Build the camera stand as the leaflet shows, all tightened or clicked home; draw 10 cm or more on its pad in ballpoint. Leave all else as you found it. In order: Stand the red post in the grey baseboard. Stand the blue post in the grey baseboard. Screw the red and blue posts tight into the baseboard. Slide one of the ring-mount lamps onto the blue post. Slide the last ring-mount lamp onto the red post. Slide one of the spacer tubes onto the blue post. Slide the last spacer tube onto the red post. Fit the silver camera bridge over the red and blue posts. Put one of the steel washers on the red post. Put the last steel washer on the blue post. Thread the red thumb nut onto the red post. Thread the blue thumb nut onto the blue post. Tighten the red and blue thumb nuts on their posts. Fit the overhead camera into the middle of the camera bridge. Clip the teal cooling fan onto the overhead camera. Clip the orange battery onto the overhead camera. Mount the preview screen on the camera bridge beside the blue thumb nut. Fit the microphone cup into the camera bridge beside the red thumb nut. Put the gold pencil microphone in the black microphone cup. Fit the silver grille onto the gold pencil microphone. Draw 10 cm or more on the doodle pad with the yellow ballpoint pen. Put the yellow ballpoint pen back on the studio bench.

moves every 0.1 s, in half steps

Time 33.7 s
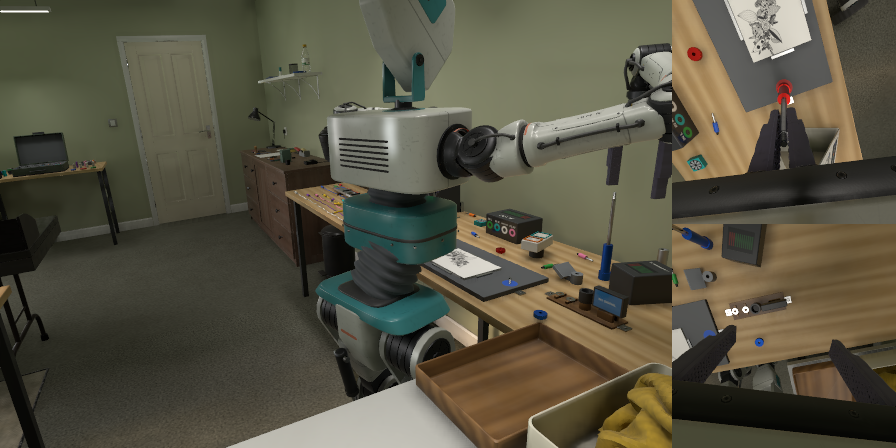C517 R658560481500600500505500400128e628512415 L580590628500600500402500480009e506520635

L500508500
L500508500
L501498498
hold
hold
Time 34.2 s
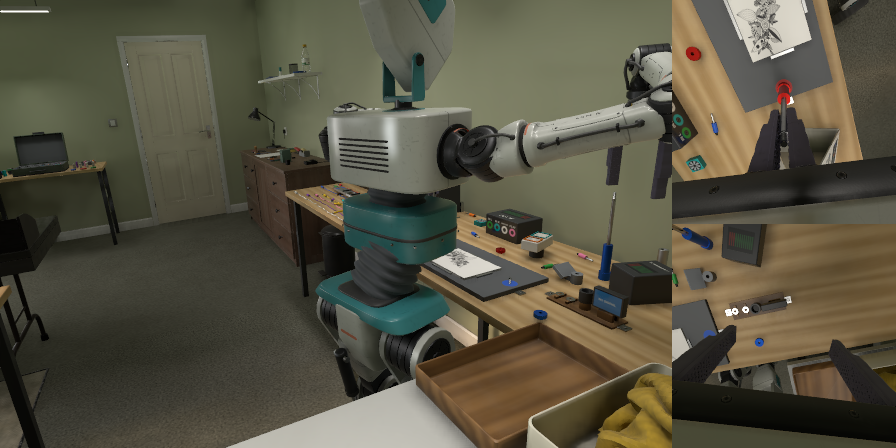C517 R658560481500600500505500400128e628512415 L580591628500600500402500480009e506520635

hold
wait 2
R509504517500502500460
R519508537500502500460e520486530
R530510559500504500460e528472552 L501498498500498500500
R538514575500506500460
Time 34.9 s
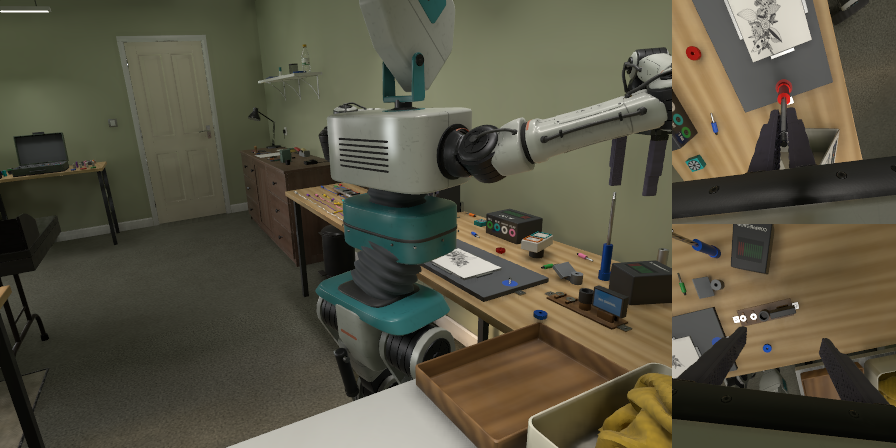C517 R663562490500600500503500400089e631509421 L580591628500600500402500479009e506520635

R542516586500506500460
R546516588501506498460
R546516588501506498475
R546516588503508500500e522482593
R547516589503508500500
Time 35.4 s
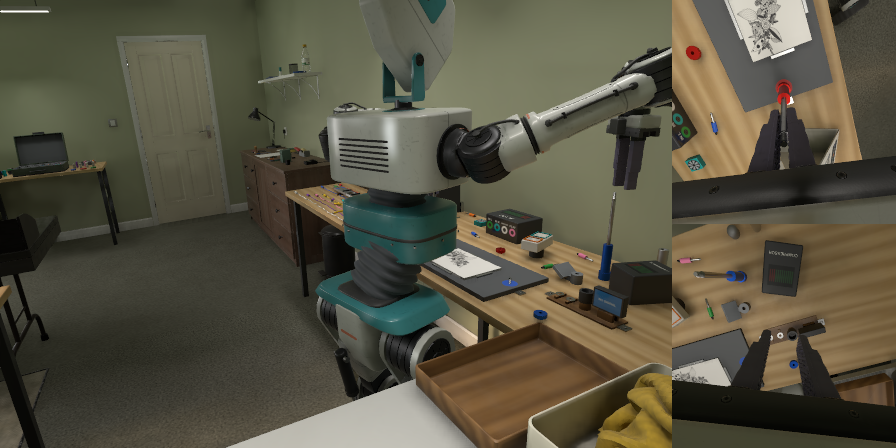C517 R675567514499600499496499400036e640501446 L580591628500600500402500479009e506520635

R547516589501506498500
R544516590501506498500
R546514588502506497500
R545514585502506497500
R543514579501506498500
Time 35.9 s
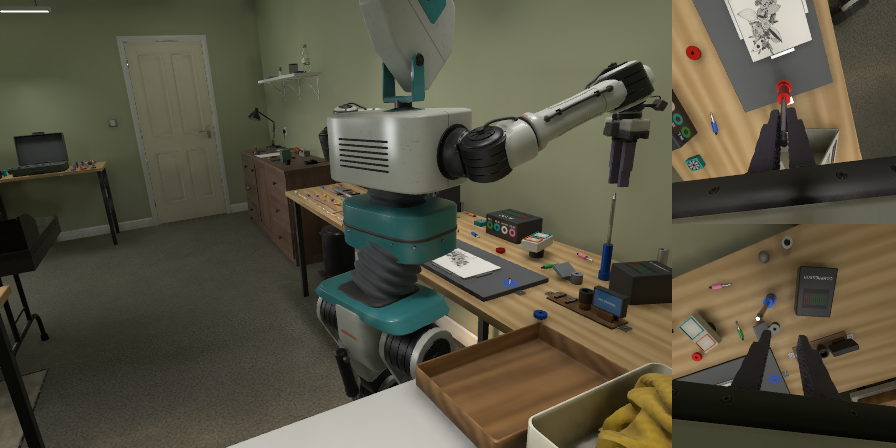C517 R687571539499600500491500400036e642505476 L580591628500600500402500479009e506520635

R532510560501506498500
R522506540
R514502518
R505500506
hold
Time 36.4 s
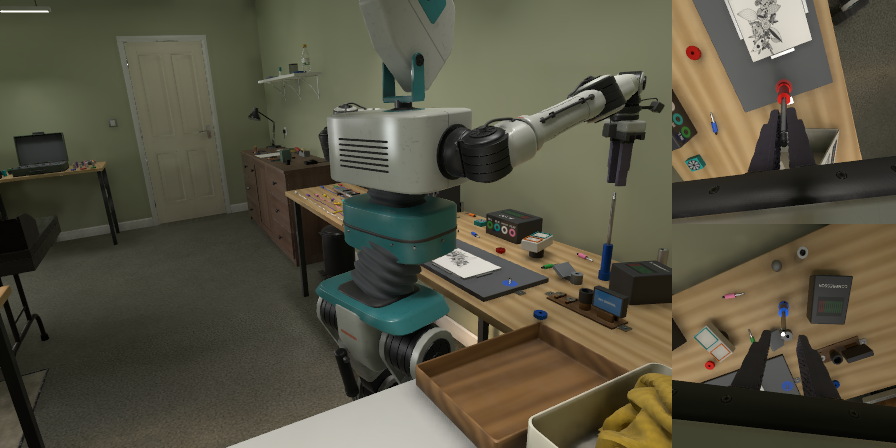C517 R691572546500600500489500401036e640511492 L580591628500600500402500479009e506520635

hold
R503520500
R503544500
R503562500
R503568500
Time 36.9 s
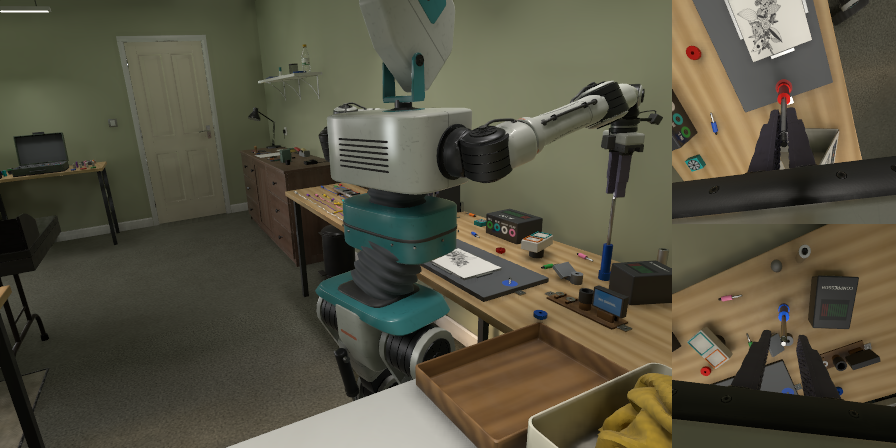C517 R691582546500600500488500401036e641514490 L580591628500600500402500479009e506520635

R500570500
R502562501498502499500
R503546500e501516506
R500532500500500500500e500508503
R500516500
